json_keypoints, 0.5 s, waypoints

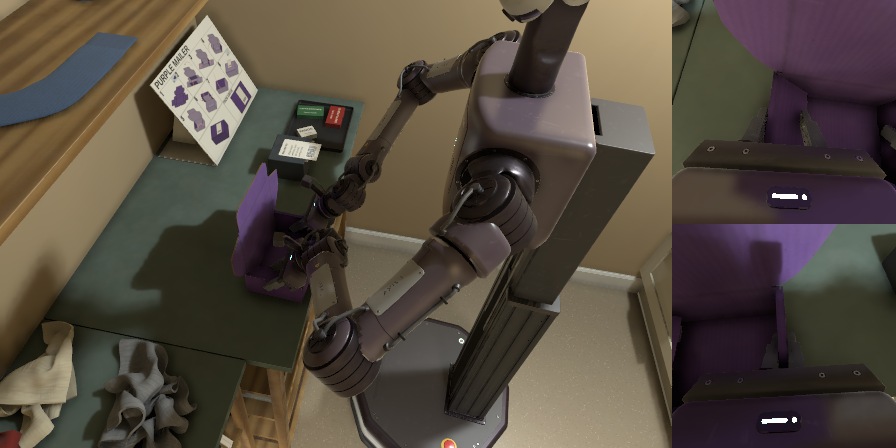R 488 -61 829, 66 2 -75, 3 -100 0, 9. L 481 131 854, 65 2 -76, 7 -100 3, 46. Base. Camera 185 756 1823, 15 -64 -75, -96 -27 4
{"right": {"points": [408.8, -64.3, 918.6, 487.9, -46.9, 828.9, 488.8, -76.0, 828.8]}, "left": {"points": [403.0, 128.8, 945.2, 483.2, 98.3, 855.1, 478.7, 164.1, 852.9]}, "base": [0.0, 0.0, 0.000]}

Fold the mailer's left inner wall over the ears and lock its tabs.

{"right": {"points": [408.6, -64.0, 917.2, 488.5, -47.8, 828.2, 489.4, -73.3, 828.0]}, "left": {"points": [405.1, 126.1, 936.8, 481.4, 98.8, 842.4, 476.7, 164.2, 842.5]}, "base": [0.0, 0.1, 0.000]}
